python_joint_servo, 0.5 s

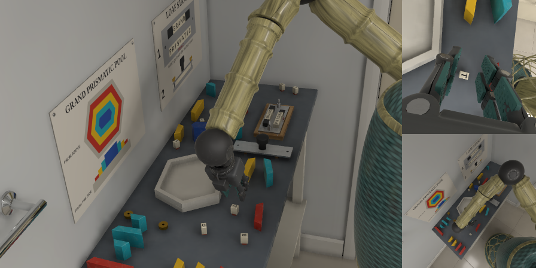R joints 128 -9 66 111 -62 -83 -6, 471 178 934, 16 -48 -86, -95 -32 1, 35. Torso joints 563. Base. Camera -259 1017 1791, 60 -60 -52, -73 -68 -5
arm.servo_j([2.229, -0.163, 1.147, 1.940, -1.086, -1.445, -0.109])
arm.gripper.move(0.035)
torso.move(0.563)
base.move(0.000, 0.000, 0.000)

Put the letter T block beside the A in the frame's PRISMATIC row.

arm.servo_j([2.202, -0.180, 1.118, 1.945, -1.118, -1.413, -0.092])
torso.move(0.564)
